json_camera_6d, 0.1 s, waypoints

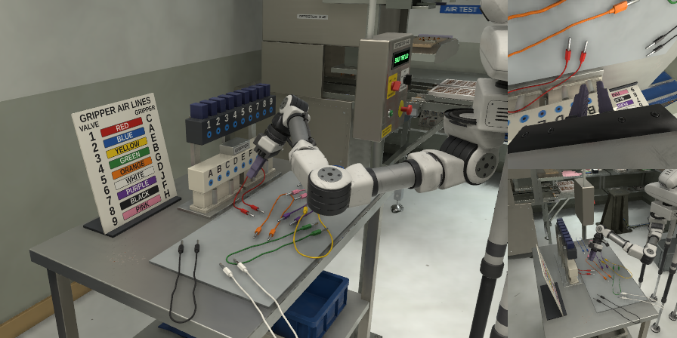R -4 12 1412, -52 80 30, -32 14 -94, 17. Base. Camera 652, 0 -93 -35
{"arm": {"position": [-0.004, 0.012, 1.412], "rotation": [0.795, 0.580, -0.180, -0.316, 0.142, -0.938], "gripper": 0.017}, "base": [0.000, 0.000, 0.000]}

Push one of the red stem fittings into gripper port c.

{"arm": {"position": [-0.003, 0.027, 1.408], "rotation": [0.900, 0.405, 0.162, 0.056, 0.261, -0.964], "gripper": 0.017}, "base": [0.000, -0.001, 0.000]}
